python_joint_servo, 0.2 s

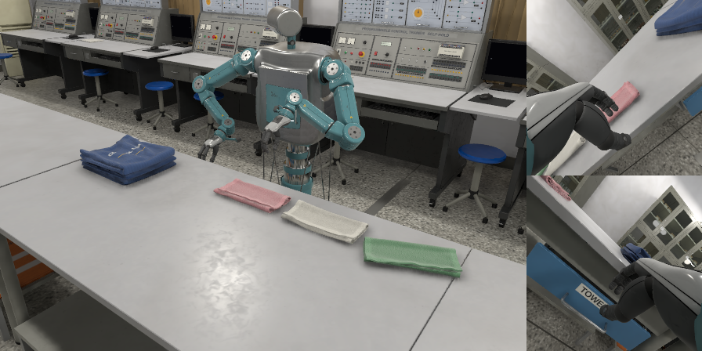R joints 43 60 -98 119 -39 -67 112, 412 -247 748, 43 1 -90, 90 0 43, 34, tips 15 22 124, 21 71 125, 4 71 125. L joints 36 36 -47 141 9 -101 57, 430 152 922, 17 0 -98, -98 1 -17, 50, tips 15 -14 124, 21 -79 125, 4 -79 126. Torso joints 283. Base. Camera 1790 1192 1598, -71 -56 -42, -62 78 0
right.servo_j([0.754, 1.043, -1.715, 2.079, -0.672, -1.169, 1.956])
right.gripper.move(0.034)
right.move_thumb(0.015, 0.022, 0.124)
right.move_index(0.021, 0.071, 0.125)
right.move_middle(0.004, 0.071, 0.125)
left.servo_j([0.635, 0.624, -0.812, 2.461, 0.151, -1.771, 0.991])
left.gripper.move(0.050)
left.move_thumb(0.015, -0.014, 0.124)
left.move_index(0.021, -0.079, 0.125)
left.move_middle(0.004, -0.079, 0.126)
torso.move(0.283)
base.move(0.000, 0.000, 0.000)

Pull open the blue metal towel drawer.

right.servo_j([0.684, 0.963, -1.735, 1.833, -0.879, -1.131, 2.156])
right.gripper.move(0.033)
right.move_thumb(0.015, 0.023, 0.124)
left.servo_j([0.632, 0.625, -0.813, 2.458, 0.149, -1.766, 0.992])
torso.move(0.284)
